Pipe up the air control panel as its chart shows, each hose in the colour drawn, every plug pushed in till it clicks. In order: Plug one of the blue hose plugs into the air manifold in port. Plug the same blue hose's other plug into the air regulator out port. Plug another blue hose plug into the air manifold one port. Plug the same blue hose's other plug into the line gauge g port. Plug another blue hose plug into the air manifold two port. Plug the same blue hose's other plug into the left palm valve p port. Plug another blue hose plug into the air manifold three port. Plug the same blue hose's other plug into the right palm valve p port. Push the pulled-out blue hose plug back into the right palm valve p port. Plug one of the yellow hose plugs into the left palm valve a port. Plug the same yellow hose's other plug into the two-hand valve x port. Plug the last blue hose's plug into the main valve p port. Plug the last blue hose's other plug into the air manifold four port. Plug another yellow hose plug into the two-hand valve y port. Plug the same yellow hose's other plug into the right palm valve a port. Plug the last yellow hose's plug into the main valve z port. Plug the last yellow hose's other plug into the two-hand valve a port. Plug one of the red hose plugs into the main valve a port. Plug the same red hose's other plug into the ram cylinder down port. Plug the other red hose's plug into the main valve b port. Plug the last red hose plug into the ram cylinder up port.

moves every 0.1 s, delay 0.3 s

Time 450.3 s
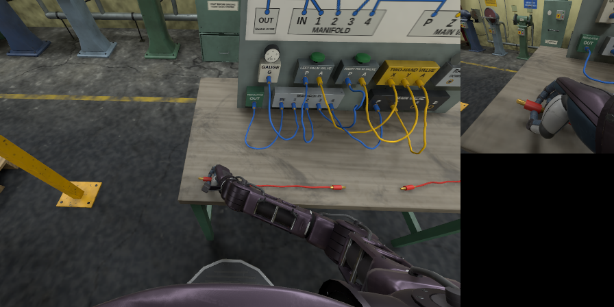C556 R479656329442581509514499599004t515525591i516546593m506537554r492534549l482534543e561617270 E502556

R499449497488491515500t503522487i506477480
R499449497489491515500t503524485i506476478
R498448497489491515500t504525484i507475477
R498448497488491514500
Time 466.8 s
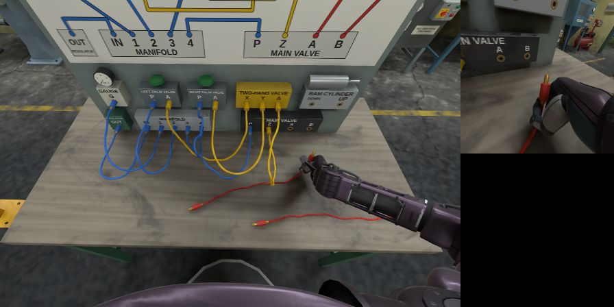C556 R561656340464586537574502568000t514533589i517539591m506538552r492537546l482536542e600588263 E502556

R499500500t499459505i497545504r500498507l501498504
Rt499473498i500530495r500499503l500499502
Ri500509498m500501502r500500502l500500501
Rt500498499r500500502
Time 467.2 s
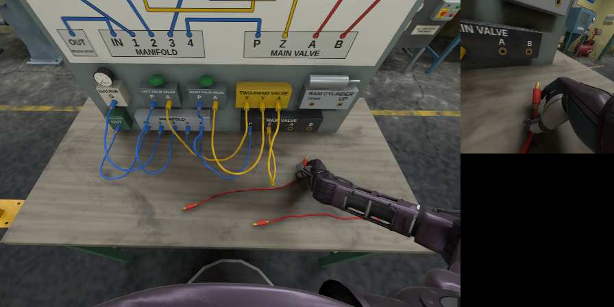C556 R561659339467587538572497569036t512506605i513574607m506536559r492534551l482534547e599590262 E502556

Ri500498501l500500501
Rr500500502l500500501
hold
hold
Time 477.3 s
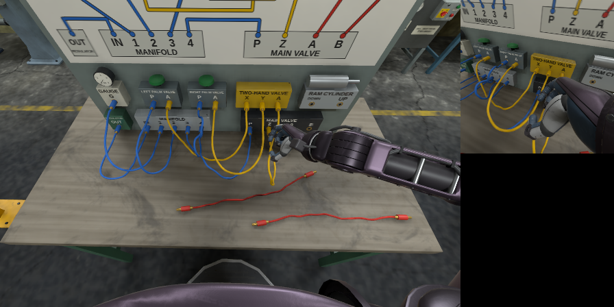C556 R520608327443582503502497600018t514518591i514561592m505537562r492534555l482533550e605570268 E502556

Rt500495502m500500501r500500501l500500501
Rm500500502
Ri499503501
R498500500500499500500 B499504500
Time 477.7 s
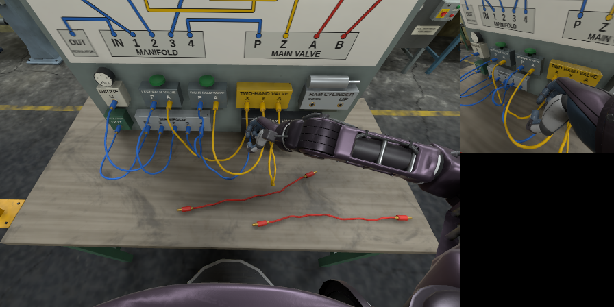C556 R508607330443582499494498600010t514523589i516554590m505537561r492534555l483533549e597573280 E502556

B498516501
B495532503
B493545504
B492551504
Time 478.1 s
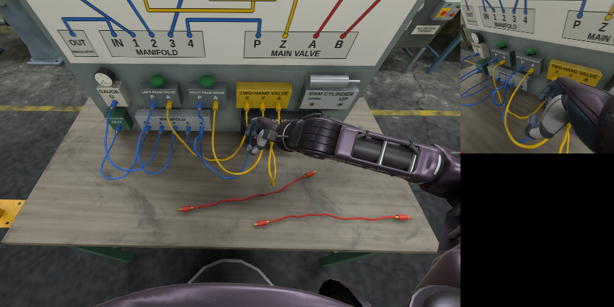C556 R508607330443582499494497600018t514518591i514560591m505537562r492534555l482533550e597573280 E502556

B492549504
B493541504
B496526503
hold
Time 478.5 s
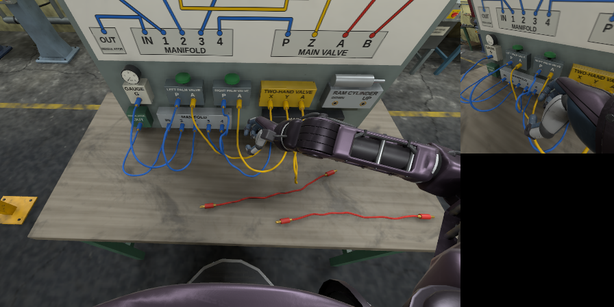C556 R508607330443582498494497600018t514518591i514560591m505537562r492534555l482533550e600573281 E502556

hold
hold
hold
hold
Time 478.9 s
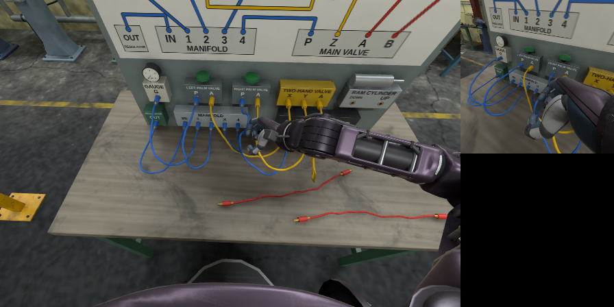C556 R509607330443582499494497600018t514518591i514560591m505537562r492534555l482533550e599573280 E502556

hold
hold
hold
hold
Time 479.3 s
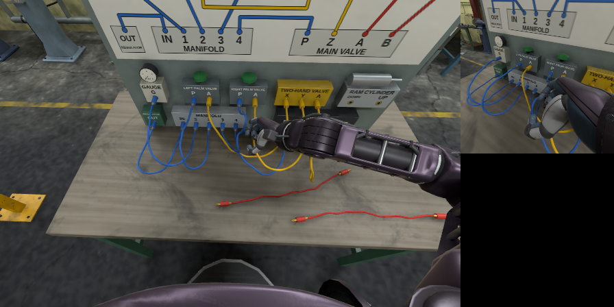C556 R508607330443582499494497600018t514518591i514560591m505537562r492534555l482533550e597573280 E502556

hold
R498510482
R498521465
R499528456
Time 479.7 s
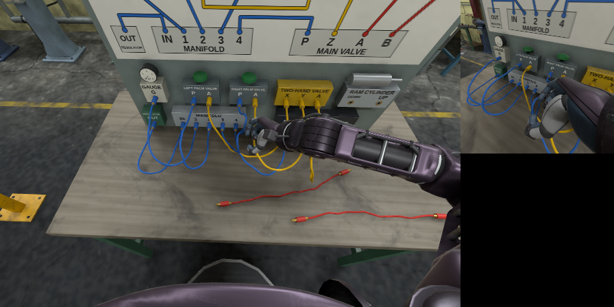C556 R508607330443582499494497600018t514518591i514560591m505537562r492534555l482533550e597573280 E502556

R499530459
R499535468
R499540479
R499543488e498518486
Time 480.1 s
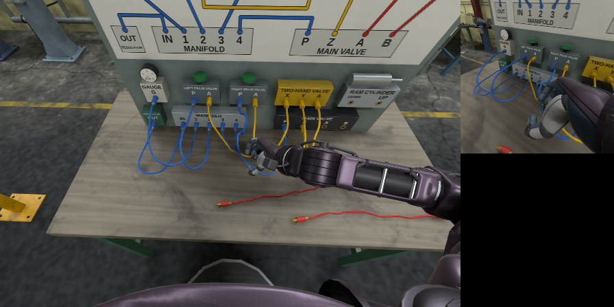C556 R508615317443582499494497600018t514518591i514560591m505537562r492534555l482533550e599578275 E502556

R499545493e495518488
R498546498e492520491
R496546503500501500500e489522493
R489542503e484524497
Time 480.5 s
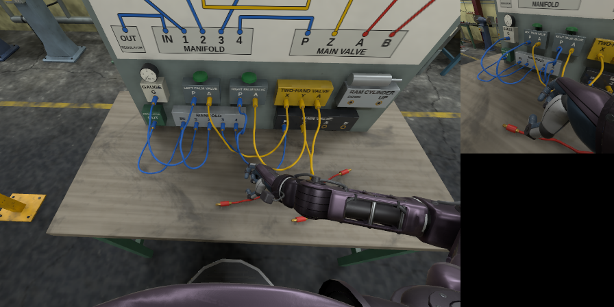C556 R508631310443582499494497600018t514518591i514560591m505537562r492534555l482533550e599587267 E502556

R484534500e482523499
R487519499
R494508499
hold
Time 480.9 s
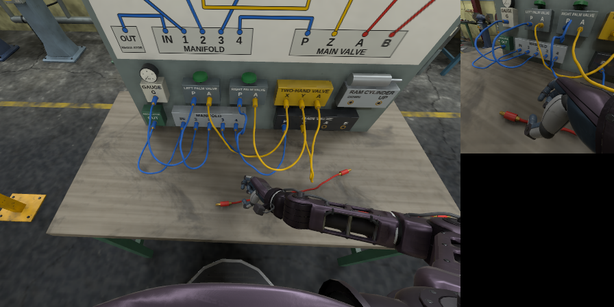C556 R505649310442582499494497600018t514518591i514560591m505537562r492534555l482533550e594596265 E502556

hold
hold
R489507499
R479515498
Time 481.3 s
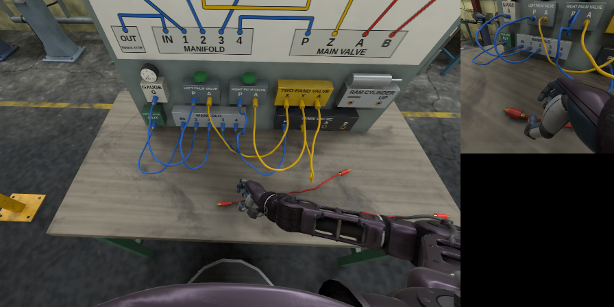C556 R503652310443582499494497600018t514518591i514560591m505537562r492534555l482533550e591599265 E502556

R475519497
R479518498
R487516499
R493514499
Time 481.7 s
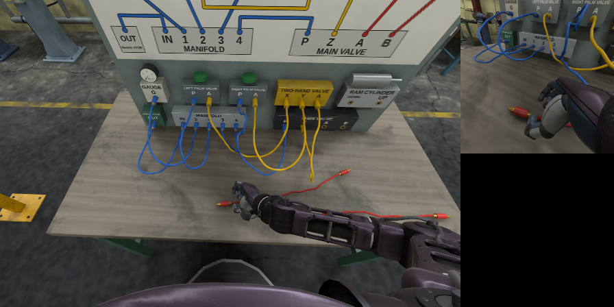C556 R498656309443582499494497600018t514518591i514560591m505537562r492534555l482533550e587603265 E502556

R497509499
hold
hold
Rt500505500i500495500
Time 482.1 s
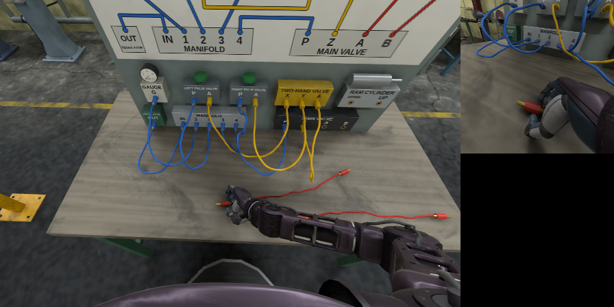C556 R494662309443582499494497600018t514518591i514560591m505537562r492534555l482533550e582608264 E502556

hold
Ri500495500
Ri500495500
Rt500502499i500495500
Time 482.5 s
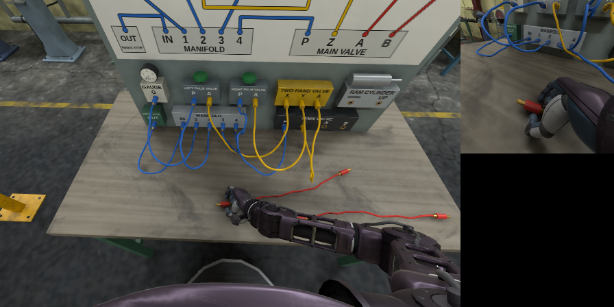C556 R493662309443582499494497600014t514520591i514558592m505537562r492534555l482533550e581609264 E502556

Rt500502500i500495500
Rt500501500i501495500
Rt500498500i501495500
Rt501504498i501495498
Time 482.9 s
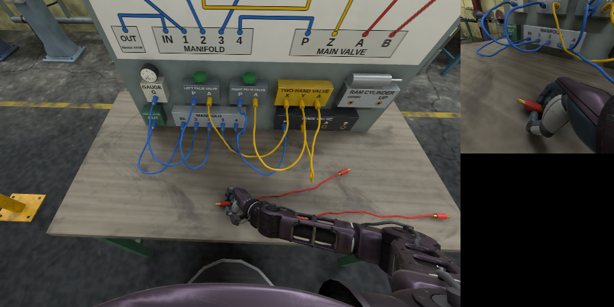C556 R493662309443582499494497600008t514524591i515552592m505537562r492534555l482533550e581609264 E502556

Rt502516493i503487492m500500498r500500498l500501498
Rt503525486i504481484m500500497
Rt503526484i505479482r500500497l501500498
Ri505479483m500500497l501500498
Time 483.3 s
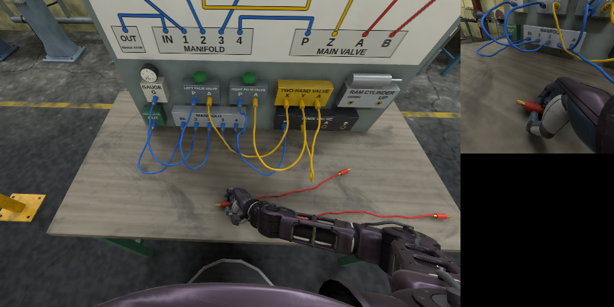C556 R493662309443582499494497600006t514524590i515548592m505537562r492534555l482533550e581609264 E502556

Rr500500498
Rt504524485i505478484m500500497r500500498l500500498
Ri505478483r500500498l500500498
R499499500
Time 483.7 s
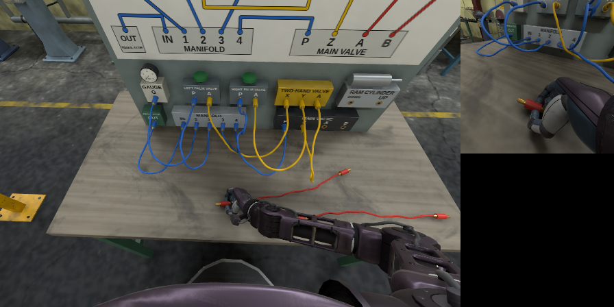C556 R493663309443582499494497600003t514527590i516548591m505537558r492534552l483533547e581609264 E502556

Rt504525483i506477482m500500498r500500498l500500498
R499497500
R499484500499499501500
R498468500497499503500t504525484m500500498r500501499l500501499e511484513
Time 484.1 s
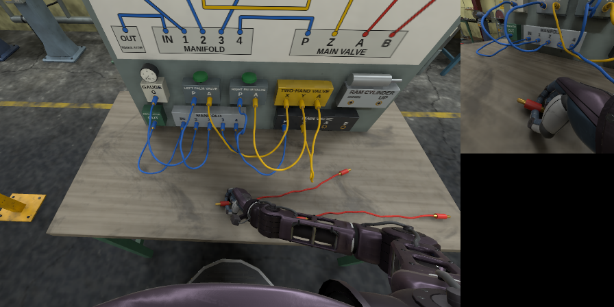C556 R493662309443582499494497600003t514527590i515548591m505537556r492534550l482533545e581609264 E502556

R494457499494497506500
R491453498491496509500
R487451497489495512500
R486450497488494513500m500501499r499501499l500501499
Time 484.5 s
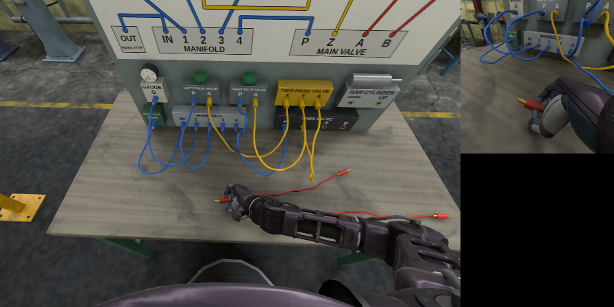C556 R493654309441580496494500600003t514527590i515548591m505537554r492534548l482534544e583606266 E502556

R484449497487494513500e506472525
R485450497487494513500
R485450496487494513500
R485450496487494513500
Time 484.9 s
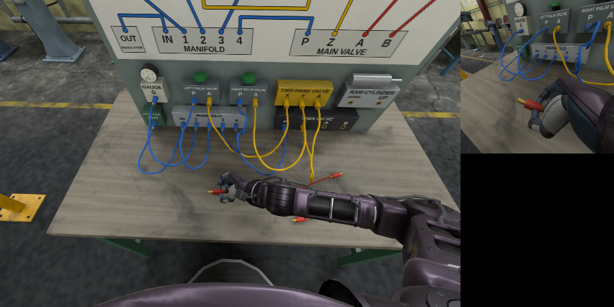C556 R488634307429568481486513598003t514527590i515548591m505538553r492535548l482535543e587597274 E502556

R484449496487494513500
R484449497487494513500
R485449497487494514500e499472518
R486449496486494514500
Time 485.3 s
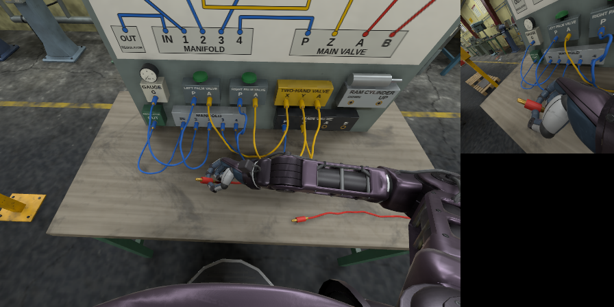C556 R482613305421549464475527593003t514527590i515548591m505538552r491535547l482535542e588587282 E502556

R487449496486494513500
R487448496487494513500
R487449497487494514500
R487449496487494514500
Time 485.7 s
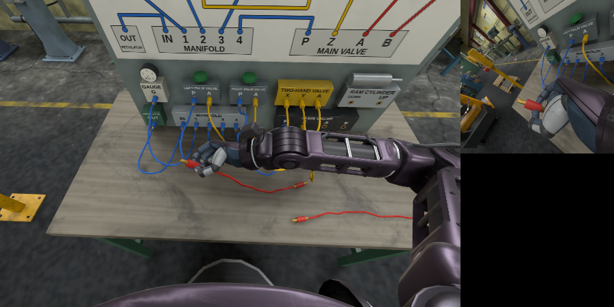C556 R476592303417526450461537584003t514527590i515548591m505538552r491535547l482535542e587576289 E502556

R488449496487494513500
R487448496487494513500
R487449496487494514500
R488452496488495513500
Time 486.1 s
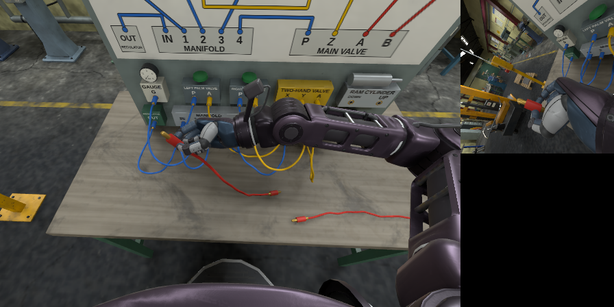C556 R472571302419502441448543574003t514527590i515548591m505538552r491535547l482535542e585570294 E502556

R492469497492497509500
R496487498
R499498499499499501500
hold
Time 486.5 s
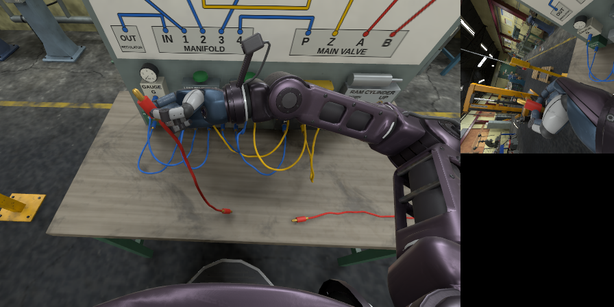C556 R468550301425478437435544562003t514527590i515548591m505538552r491535547l482535542e579570299 E502556

hold
hold
hold
hold
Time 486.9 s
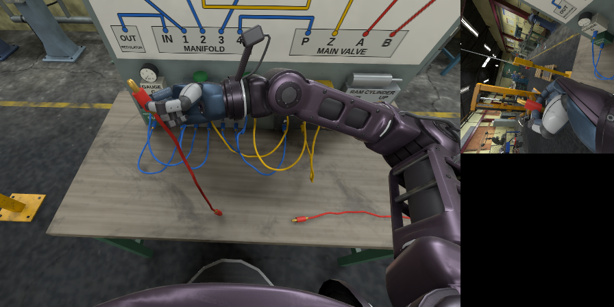C556 R468549301427475437433544560003t514527590i515548591m505538552r491535547l482535542e577571299 E502556

R498501498
hold
hold
hold
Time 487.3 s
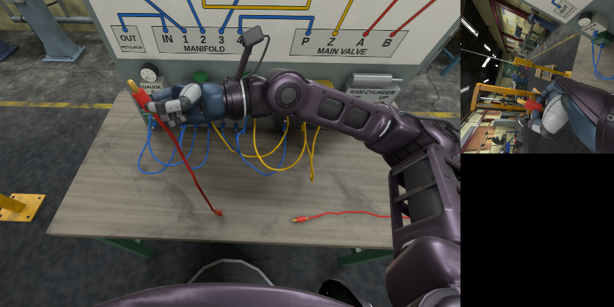C556 R467549301427475437433544560003t514527590i515548591m505538552r491535547l482535542e577571299 E502556

hold
B500498500
B501490500
B502477499
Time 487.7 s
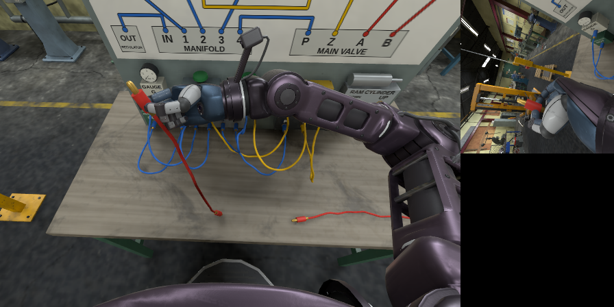C556 R467549300427475437433544560003t514527590i515548591m505538552r491535547l482535542e577571299 E502556

B504464498
B505454498
B505448498
B505448498
